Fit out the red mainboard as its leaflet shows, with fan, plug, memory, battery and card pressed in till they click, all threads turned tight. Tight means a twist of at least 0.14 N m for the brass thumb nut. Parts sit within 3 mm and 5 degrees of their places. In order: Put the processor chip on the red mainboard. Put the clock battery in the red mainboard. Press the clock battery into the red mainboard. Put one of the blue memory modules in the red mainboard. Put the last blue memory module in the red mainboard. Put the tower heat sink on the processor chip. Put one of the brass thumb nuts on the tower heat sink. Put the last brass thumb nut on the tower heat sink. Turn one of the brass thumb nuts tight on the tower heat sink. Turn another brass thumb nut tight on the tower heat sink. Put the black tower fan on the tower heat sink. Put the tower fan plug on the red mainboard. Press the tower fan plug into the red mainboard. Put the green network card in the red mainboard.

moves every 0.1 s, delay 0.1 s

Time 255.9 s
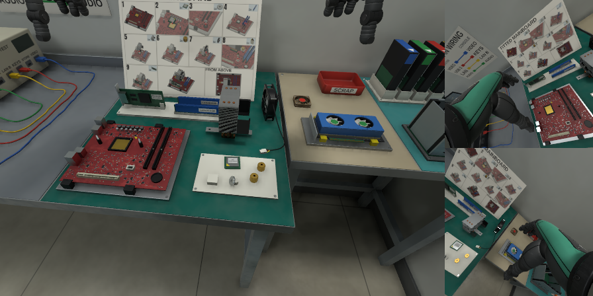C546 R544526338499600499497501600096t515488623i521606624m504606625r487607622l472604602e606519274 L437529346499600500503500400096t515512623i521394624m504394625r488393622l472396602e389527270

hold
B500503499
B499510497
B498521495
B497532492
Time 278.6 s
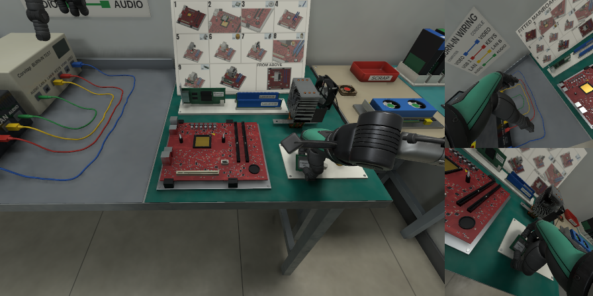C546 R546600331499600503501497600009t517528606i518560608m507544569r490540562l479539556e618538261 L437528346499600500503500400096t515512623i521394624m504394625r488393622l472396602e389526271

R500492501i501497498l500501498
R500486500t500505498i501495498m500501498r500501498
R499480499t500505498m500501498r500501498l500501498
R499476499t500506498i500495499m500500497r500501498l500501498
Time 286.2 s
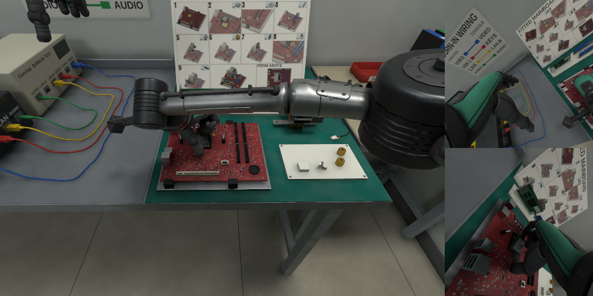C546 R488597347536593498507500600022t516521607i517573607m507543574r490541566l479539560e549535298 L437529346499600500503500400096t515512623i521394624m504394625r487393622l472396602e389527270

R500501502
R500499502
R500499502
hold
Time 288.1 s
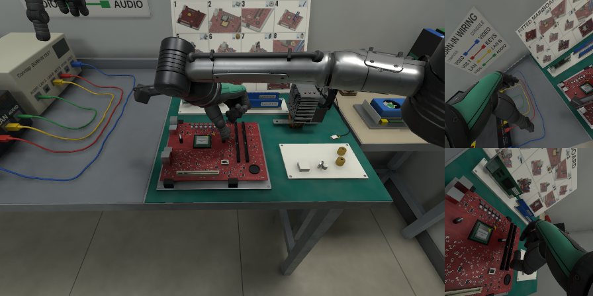C546 R509585345539591485530503595015t517526606i517569608m507543574r490540566l478539560e561528297 L437529346500600500503500400096t515512623i521394624m504394625r488393622l472396602e389526270

R562499492496522494500e522470490
R562499492496521494500e520475490
R562501492496521494500e521485491
R560503492496520495500e524498493
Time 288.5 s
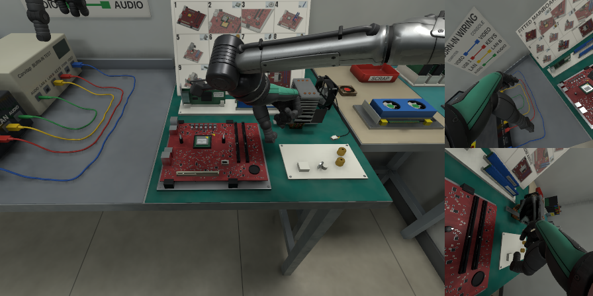C546 R534585341540586467557505582017t517524606i517569608m507543574r490541566l479539560e570516294 L437529346499600500503500400096t515512623i521394624m504394625r488393622l472396602e389527270

R547514491497515496500e521506495
R531525490498508497500
R516524493499503498500
R507518495
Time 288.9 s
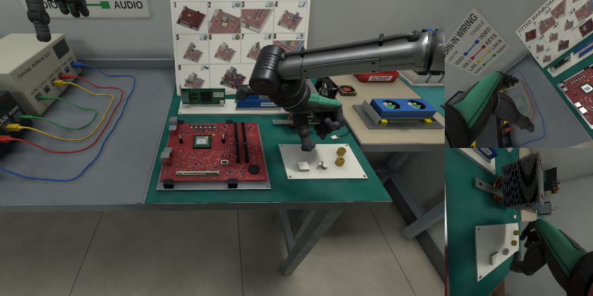C546 R554591336536582455574505567017t517524606i517569608m507543574r490541566l479539560e579517291 L437529346499600500503500400096t515512623i521394624m504394625r488393622l472396602e389527270

R502509497
R501503499500500500500
hold
hold
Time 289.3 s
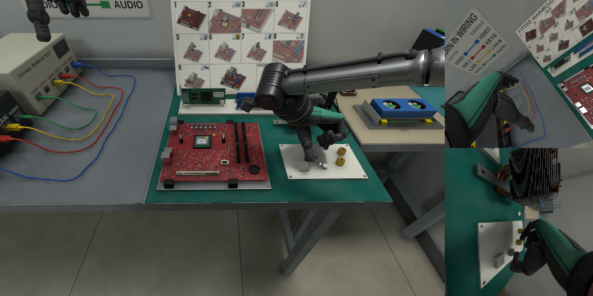C546 R556596335536581454574504567017t517524606i517569608m507543574r490541566l479539560e581520291 L437529346499600500503500400096t515512623i521394624m504394625r488393622l472396602e389527270

R498505496496499497500
R497510491492497495500
R498511490492497495500
R501509492495498497500
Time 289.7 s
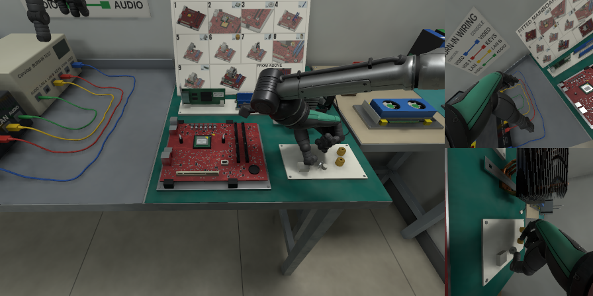C546 R555598333540577451573506568017t517524606i517569608m507543574r490541566l479539560e578521293 L437529346499600500503500400096t515512623i521394624m504394625r487393622l472396602e389527270

R503508494
R504507495
R502504497
hold
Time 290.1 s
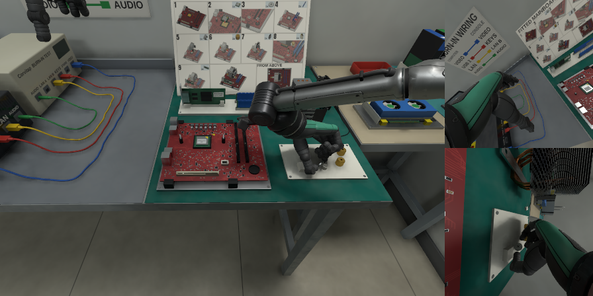C546 R557602330543574448572507569017t517524606i517569608m507543574r490541566l479539560e578523293 L437529346499600500503500400096t515512623i521394624m504394625r488393622l472396602e389527270

R500500499
hold
Rt500502500i500497500
Rt501505500i501495500
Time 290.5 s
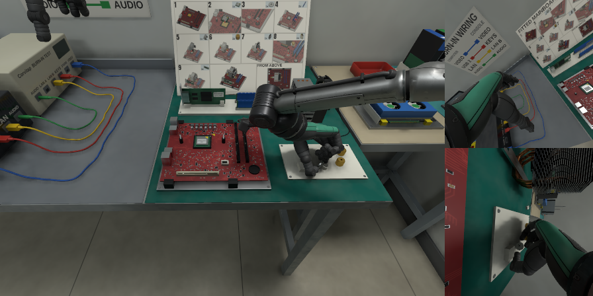C546 R557602330543574448572507569017t517524606i517569608m507543574r490541566l479539560e578523293 L437529346499600500503500400096t515512623i521394624m504394625r488393622l472396602e389527270

Ri501495500
Ri500495500
Rt500502500i500495500
Ri499500500
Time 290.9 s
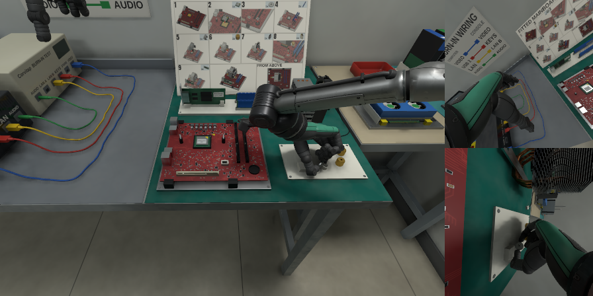C546 R557602330543574448572507569010t518529606i518564608m507543574r490541566l479539560e578523293 L437529346499600500503500400096t515512623i521394624m504394625r488393622l472396602e389527270

Rt500502500i500501499
Rt500504500
Rt500504500
Rt500504500
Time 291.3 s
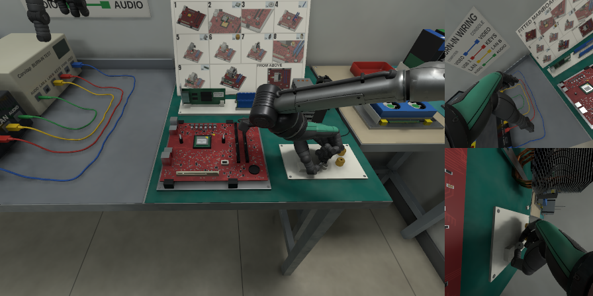C546 R557602330543574448572507569008t518531606i518565607m507543574r490541566l479539560e578523293 L437529346499600500503500400096t515512623i521394624m504394625r488393622l472396602e389527270

Rt500500499i500498499r500500499
Rt501501498i501495498m500500497r500500497l500500497
Rl501500497
Rt500502499m500500497r500500497
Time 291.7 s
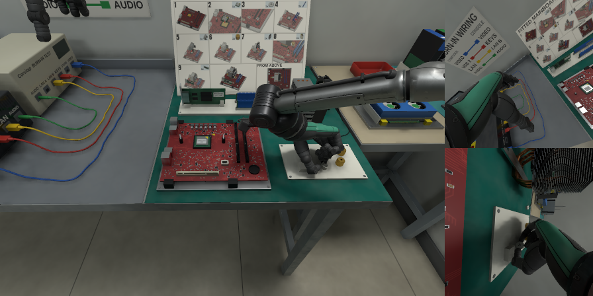C546 R557602330543574448572507569006t518532606i518564607m507543573r490541565l479539559e578523293 L437529346499600500503500400096t515512623i521394624m504394625r487393622l472396602e389527270

Ri500496499m500500497r500500497l501501498
Rm500500497l500500498
Rm500500497r500500497l500500498
Rm500500497r500500497l500500498
